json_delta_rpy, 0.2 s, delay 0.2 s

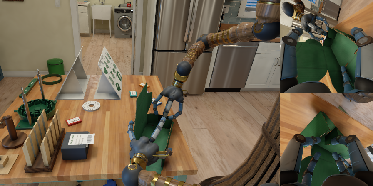R 521 -185 88, 29 23 -93, 15 95 28, 66, tips 0 -41 178, 34 -1 174, 0 45 179, -44 0 179. L 606 31 106, -23 -96 -17, -85 29 -43, 195, tips 0 111 178, 110 0 179, 0 -109 179, -103 0 181. Base. Camera 663 789 748, 0 -88 -48, -100 -3 5

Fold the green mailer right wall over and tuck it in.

{"right": {"position": {"x": -0.7, "y": -7.8, "z": 22.8}, "rotation": {"roll": 4.4, "pitch": 1.0, "yaw": 0.9}, "grip": 0.31, "thumb": {"thumb_x": 0.0, "thumb_y": 16.2, "thumb_z": -2.8}, "index": {"index_x": -10.4, "index_y": 0.0, "index_z": -1.6}, "middle": {"middle_x": 0.0, "middle_y": -4.5, "middle_z": 0.0}, "ring": {"ring_x": 4.6, "ring_y": 0.0, "ring_z": 0.0}}, "left": {"position": {"x": 0.7, "y": 0.1, "z": -0.5}, "thumb": {"thumb_x": 0.0, "thumb_y": -1.4, "thumb_z": 1.0}, "middle": {"middle_x": 0.8, "middle_y": -0.7, "middle_z": -1.1}}}
